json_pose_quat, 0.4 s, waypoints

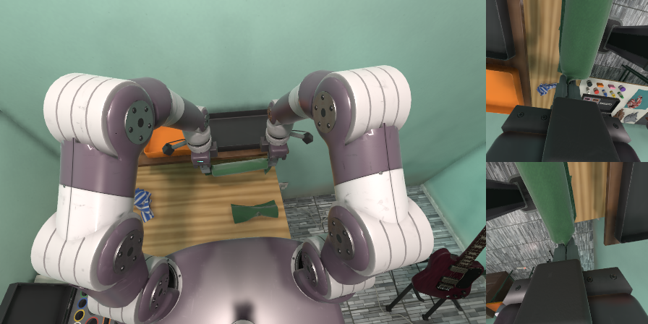R 404 -145 1247, 0 1 -100, 100 0 0, 6. L 399 78 1248, -1 1 -100, -100 0 1, 6. Base. Head -6 56. Camera 13 -7 1844, 55 -5 -83, -10 -100 0
{"right": {"position": [0.404, -0.145, 1.247], "rotation": [0.001, -0.708, -0.706, -0.004], "gripper": 0.006}, "left": {"position": [0.399, 0.078, 1.248], "rotation": [0.002, -0.708, 0.707, 0.006], "gripper": 0.006}, "base": [0.000, 0.000, 0.000], "head": [-0.099, 0.980]}

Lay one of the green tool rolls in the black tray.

{"right": {"position": [0.411, -0.144, 1.249], "rotation": [-0.006, -0.708, -0.706, -0.010], "gripper": 0.005}, "left": {"position": [0.407, 0.078, 1.249], "rotation": [0.007, -0.707, 0.707, -0.001], "gripper": 0.004}, "head": [-0.097, 0.979]}
